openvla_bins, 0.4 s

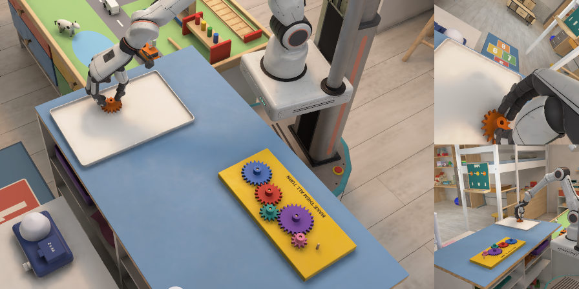R -352 -154 1950, -5 64 77, -95 20 -23, 26, tips 22 44 177, 33 92 178, 9 90 178, -14 57 94, -30 55 85. Camera 1455, 5 -64 -77

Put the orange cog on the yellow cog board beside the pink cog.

128 131 131 128 128 128 28 128 132 128 128 126 128 128 124 128 128 128 128 128 128 128
